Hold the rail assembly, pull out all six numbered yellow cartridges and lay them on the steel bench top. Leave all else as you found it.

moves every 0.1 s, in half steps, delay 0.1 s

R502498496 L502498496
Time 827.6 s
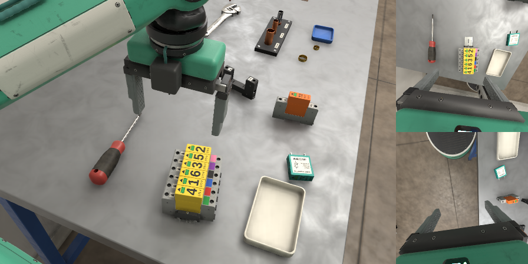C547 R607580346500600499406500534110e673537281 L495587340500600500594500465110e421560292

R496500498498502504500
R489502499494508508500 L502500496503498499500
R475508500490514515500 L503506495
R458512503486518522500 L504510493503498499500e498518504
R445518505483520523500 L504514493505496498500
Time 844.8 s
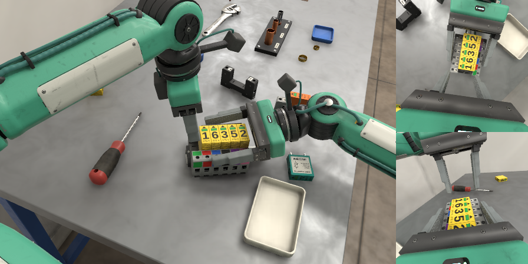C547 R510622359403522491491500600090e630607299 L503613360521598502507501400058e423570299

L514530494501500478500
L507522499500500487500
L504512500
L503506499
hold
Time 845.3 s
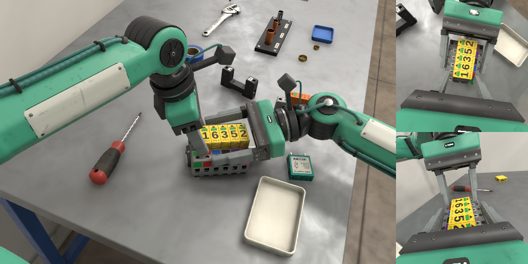C547 R510622359403522491491500600090e630607299 L507618359534594503507500400058e420575294

hold
hold
L500498500500500500460
L500498500500500500460
L502500501500500500460
L502500501500500500490
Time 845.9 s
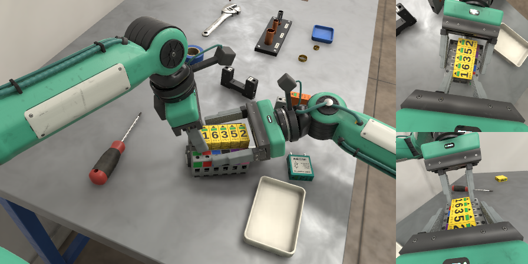C547 R510622359403522491491500600090e630607299 L507618358534594503507500400044e420575294

L500496500500500500490
L500488500500500500490
L500478500
L500468500
L500454500
L501444498
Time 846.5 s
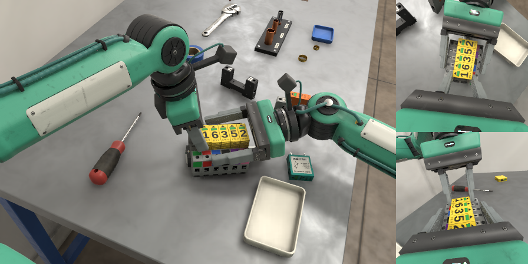C547 R510622359403522491491500600090e631607299 L507618359533594502507500400044e420574294

R501524498500500496500 L501456498
L500470500
L500478500
L501490498
hold
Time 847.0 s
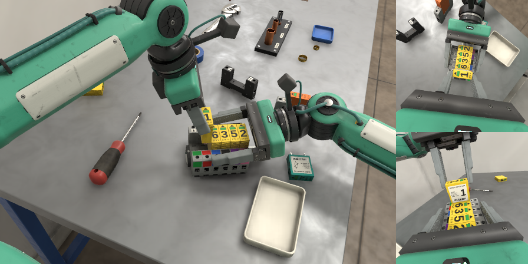C547 R510622359403522492491500600090e630607299 L507606359534594503507500400044e421573295

L500500500
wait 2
L493490501500500504509
L483482502500500509500
L470486509499500520500
L458496519497500530500
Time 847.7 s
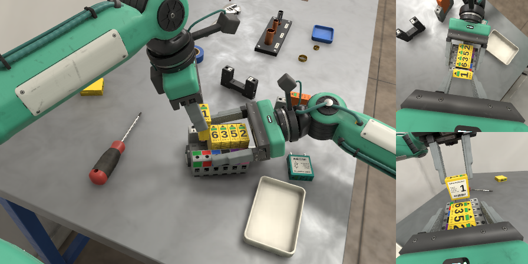C547 R510622359403522492491500600090e630607299 L505604359531595503507500400044e421572296

L446510530497500535500e518478525
L432520539496500537500e516482522
L425526544498500538500e516488522
L424530546498500538500e516490522
L424530546498500538500
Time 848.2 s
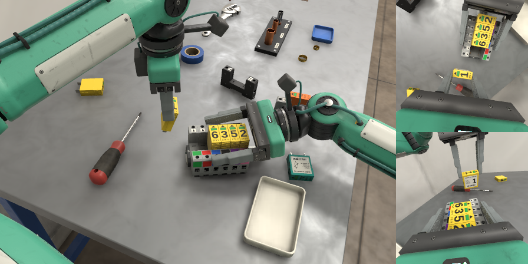C547 R510622359403522492491500600090e630607299 L489607368501600500507500400044e425568301

L422528545498500538500
L422528545498500538500
L424528546498500538500
L424528546498502538500e523492528
L424530546498502538500e525490529
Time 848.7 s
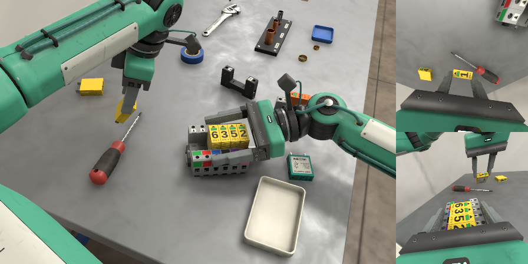C547 R510622359403522492491500600090e630607299 L468615380467594497508500400044e429567308

L431530540498502538500
L441532534498500538500
L456536527498500538500
L470538518499502536500
L484534509498502529500
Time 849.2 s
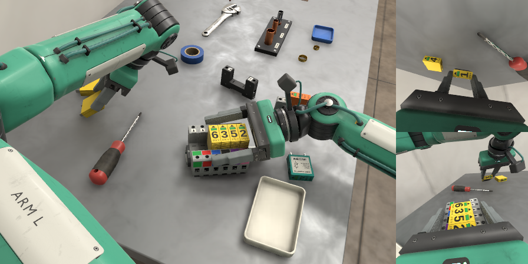C547 R510622359403522492491500600090e630607299 L450624391437577495508500400044e436566316

L492526502499502520500
L497518501501500512500
L498512499500500504513
hold
hold
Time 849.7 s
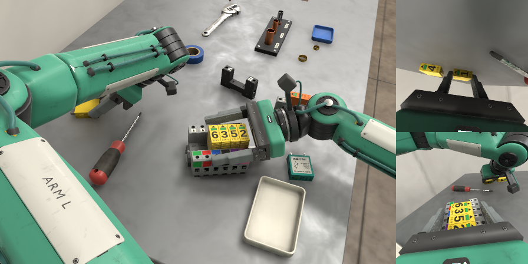C547 R510622359403522492491500600090e630607299 L448630392424565495507500400053e441568320

hold
L503500499
hold
hold
hold
L503486499501500498500
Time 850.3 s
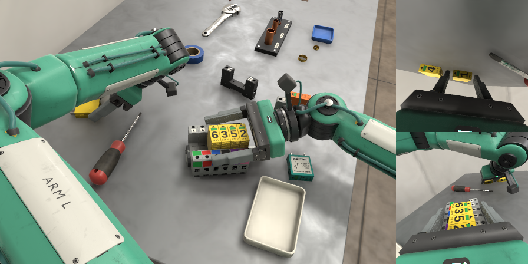C547 R510622359403522492491500600090e630607299 L448631392425565495507500400058e441568320

L507470499501500494500
L519458494499500484500
L533454486501500473500
L550460474502498467500e479484475
L564468464504498463500
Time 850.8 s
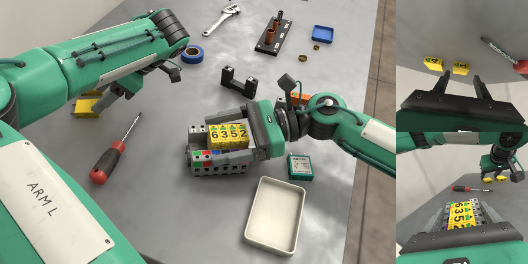C547 R510622359403522492491500600090e630607299 L452623391433574496506500400058e438566317

L577474457504498463500
L583480451502500462500
L585484450502500462500
L585484450502498462500
L587482451502498462500e488498485
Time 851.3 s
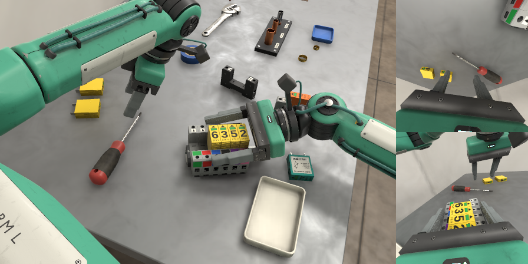C547 R510622359403522492491500600090e630607299 L473616379462592498507501400058e432566310

L587482451502500462500
L585482450500500462500
L584484452500498462500
L580490456503498461500
L571500461503500461500
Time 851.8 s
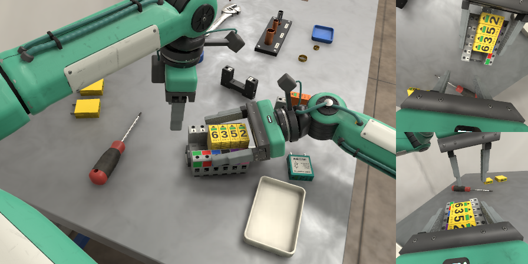C547 R510622359403522492491500600090e630607299 L496611365496600500508500400058e428567306

L556516471503500461500
L544528480502500462500
L530532491501500469500
L517530498501498478500
L507522499
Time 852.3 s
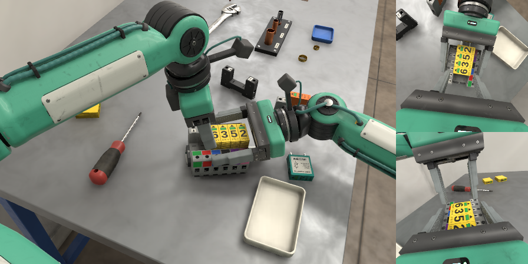C547 R510622359403522492491500600090e630607299 L510615359529596503508500400058e423573299

L503512499500500496500
hold
hold
hold
L500500500500500500460
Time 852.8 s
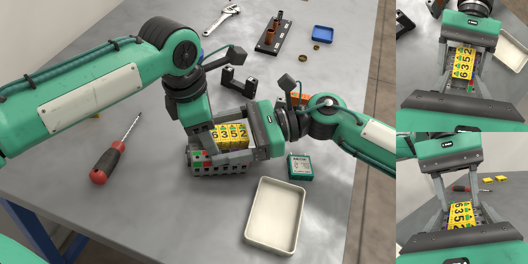C547 R510622359403522492491500600090e630607299 L511619359534594503508500400058e422574297

L500500500500500500460
L500500500500500500460
L501500498500500500490
L501496498500500500490
L501488498500500500490
L501480498
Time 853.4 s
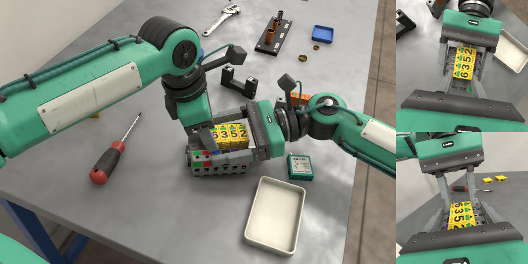C547 R510622359403522492491500600090e630607299 L511619359534594503509500400044e422574297

L501468498
L501454498
R504524497 L502442496
L501448498
L500464500
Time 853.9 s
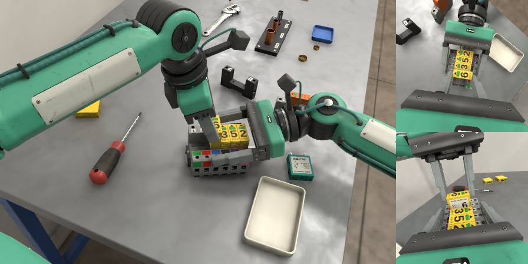C547 R509622359403522491491500600090e630607299 L511610358534594504509501400044e422573297

R503524499 L502474501
hold
hold
hold
hold
L493490501500500504509
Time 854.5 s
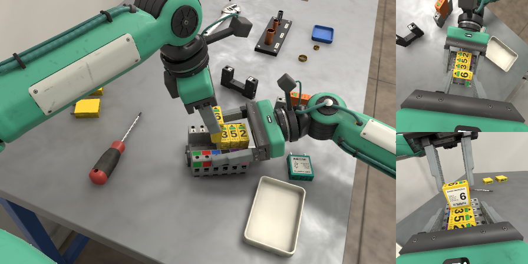C547 R509622359403522491491500600090e630607299 L511606359534594503509500400044e422572298

L486482506500500509500e504484505
L476484519498500517500
L468492535498500526500
L459508555497502532500
L453518572498502533500
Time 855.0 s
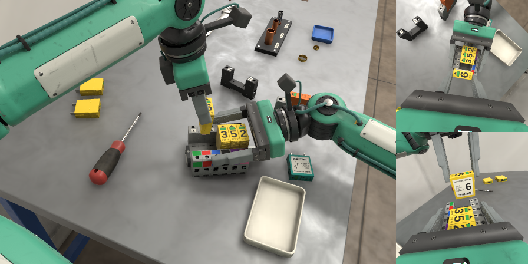C547 R509622359403522491491500600090e630607299 L506603363523597502508500400044e425568302

L450524582498500533500
L449526584498500533500
L448526586500500534500e547478548
L445524586500500534500
L445522586500500534500
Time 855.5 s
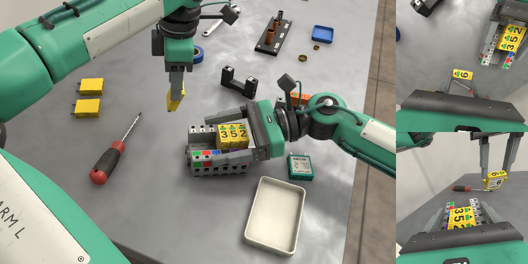C547 R509622359403522491491500600090e630607299 L492610385492600499508499400044e436563315

L448524586500500534500
L448524586500502534500
L448524586497502535500e577494552
L448524586498502533500
L448524586500502534500
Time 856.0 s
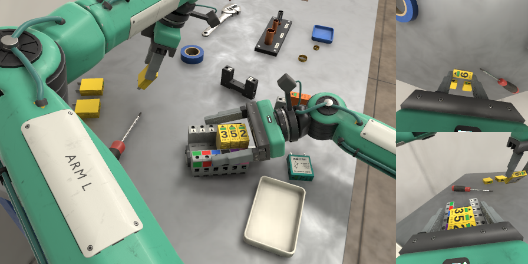C547 R509622359403522491491500600090e630607299 L477616409462592496507499400044e454560329

L453528577500502534500
L461530565500502534500
L469532549500502534500
L478536533500502534500
L488534519498502529500
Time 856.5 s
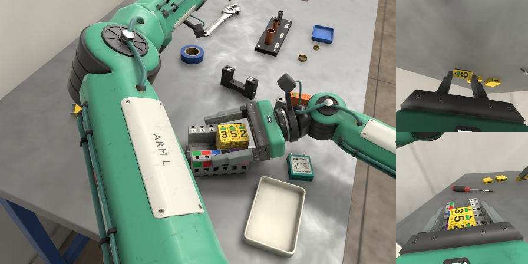C547 R509622359403522491491500600090e630607299 L466624428436577495507499400044e477567341

L496526507500502521500
L498518499
L499514497499500502513
hold
hold
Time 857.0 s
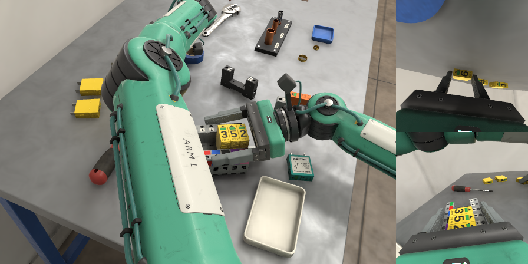C547 R509622359403522491491500600090e630607299 L464631430425566495507500400058e485574344

hold
hold
hold
L503486499501500498500
L506472497500500496500
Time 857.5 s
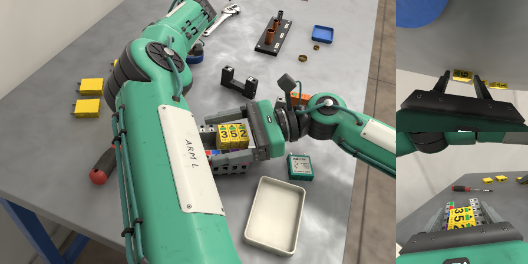C547 R509622359403522491491500600090e630607299 L464631430425566495507500400058e485574344

L515458488500500487500e481464490
L525456475501500476500
L534460452503498470500
L545470433502498467500
L554478420502500467500
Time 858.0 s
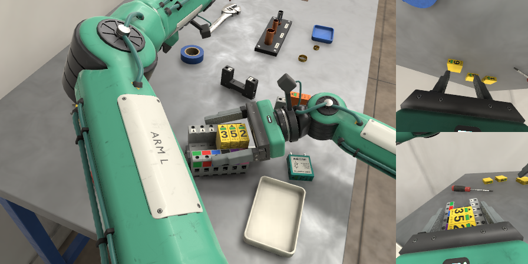C547 R509622359403522491491500600090e630607299 L471620423439579496507500400058e474564340

L558482413502500467500e420478455
L559484409501498464500
L560486407501498464500
L559486409500498466500
L559484409500498466500
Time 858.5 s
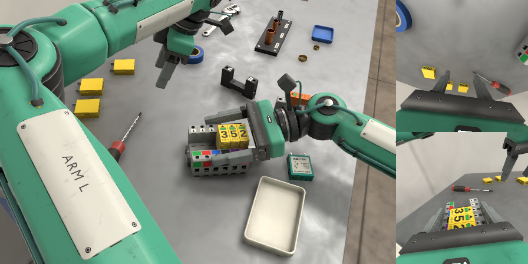C547 R509622359403522491491500600090e630607299 L487615399466594499507501400058e451560327

L559486409500498466500e446508456
L559486409500500466500
L562484408501500464500
L561486410501500464500
L556492419500500466500
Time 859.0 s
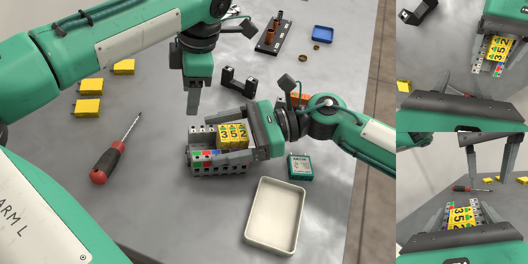C547 R509622359403522491491500600090e630607299 L503611374497600501507501400058e436563314

L550502431500498466500
L542518450500498466500
L534530466500500466500
L524532481499500472500
L514528491500500479500
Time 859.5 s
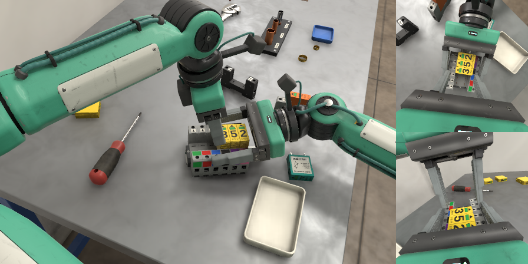C547 R509622359403522491491500600090e630607299 L514615360527596502508500400058e426570303

L508520498501500489500
L503512499
L502506501
hold
hold
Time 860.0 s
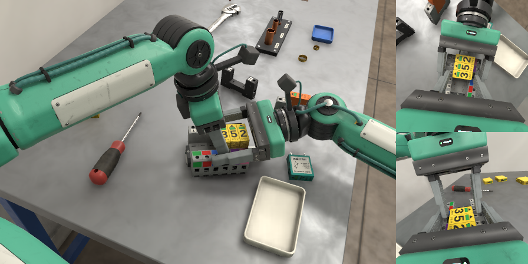C547 R509622359403522491491500600090e630607299 L516619359534594503508500400058e424573301

hold
L500498500500500500460
L500498500500500500460
L501500498500500500460
L500500500500500500490
L500496500500500500490
L500488500500500500490
L500478500
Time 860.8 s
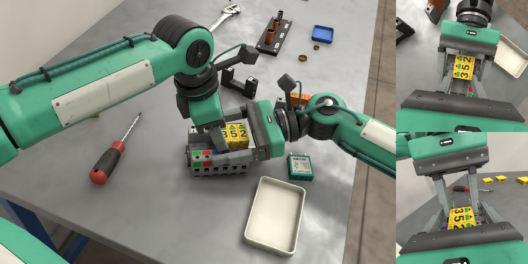C547 R509622359403522491491500600090e630607299 L516619359534594502508500400044e424573301

L501468498
L501454498
L501442498
L498454499
L500470500e504490505
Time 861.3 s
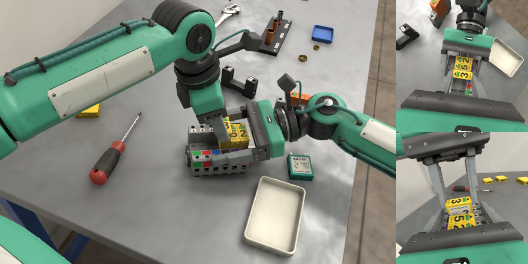C547 R509622359403522491491500600090e630607299 L516611359534594503508500400044e424571301

L502476501e504488505
L501488498
hold
hold
hold
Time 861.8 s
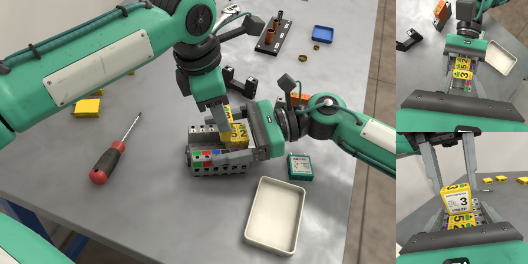C547 R509622359403522491491500600090e630607299 L516606359534594503508500400044e425570301

L495490502501500503509
L485482503500500509500
L474486515499500520500
L462496530497500530500
L451510549497500535500
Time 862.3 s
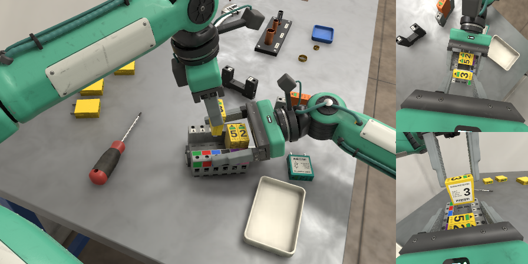C547 R509622359403522491491500600090e630607299 L511604362524597502508500400044e426568303

L442522562497500535500e532482537
L437528568496500537500e531480535
L436528570498500538500e535482537
L435528572498502538500e538484538
L435530572498502538500
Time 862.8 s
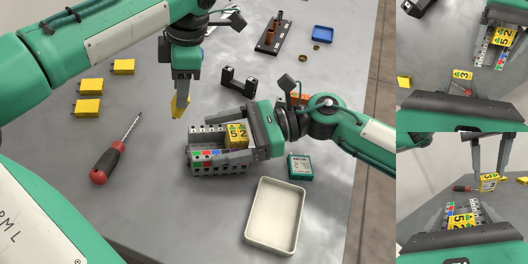C547 R509622359403522491491500600090e630607299 L495610379491600499507499400044e434563313

L435530572500500538500
L434528574500500538500
L435528572498500538500
L437528571498502538500e556498543
L443530565500502538500e557500542
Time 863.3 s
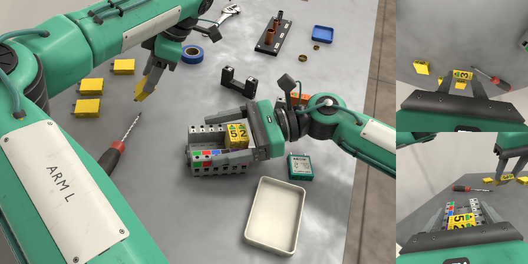C547 R509622359403522491491500600090e630607299 L477618399457590496508499400044e446562324

L449532557500502538500e558508540
L461536540499502536500
L473538529499502536500
L485534515500502530500
L495526504499500522500
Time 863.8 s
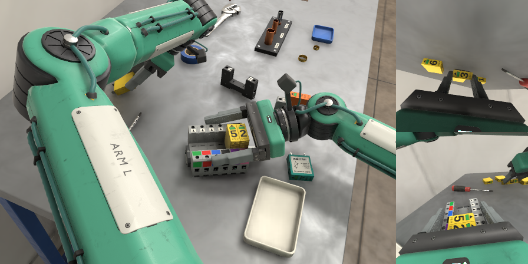C547 R509622359403522491491500600090e630607299 L466627412430571495507500400045e461564334

L497518501499500511500
L500512500499500502513
hold
hold
hold
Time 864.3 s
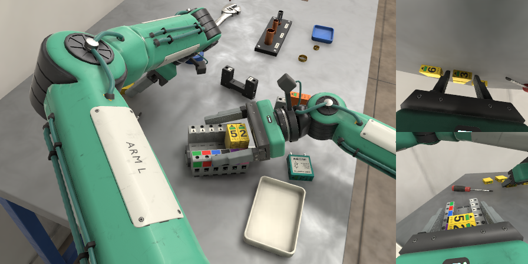C547 R509622359403522491491500600090e630607299 L465631412425566495507500400057e465567336

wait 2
L503486499
L506472497500500496500
L517460489502500483500
L529454479503500472500
L543458462502500467500e459476471
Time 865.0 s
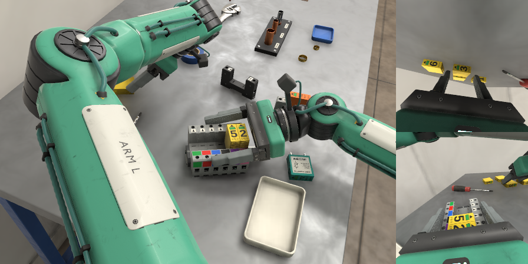C547 R509622359403522491491500600090e630607299 L467626411429570495507500400057e462564335

L557468444501500464500e455480469
L567476434502498462500e453492468
L571480427502498462500e452500466
L572484423502498462500e454506467
L573482421502498462500e455508465
